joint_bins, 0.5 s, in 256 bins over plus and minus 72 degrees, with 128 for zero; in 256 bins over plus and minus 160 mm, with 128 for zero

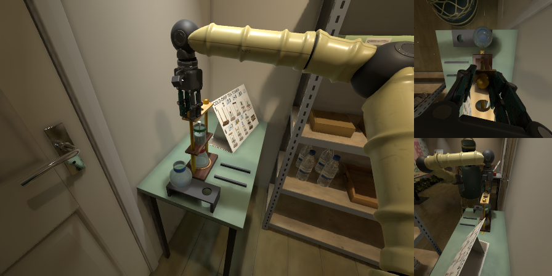R joints 121 25 83 93 118 95 -69, 700 26 1025, 1 0 -100, 68 73 1, 38. Torso joints 405. Head -3 33. Camera 139 -5 1274, 84 -4 -54, -5 -100 0

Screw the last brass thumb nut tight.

119 128 141 128 121 136 30 86 128 128 128
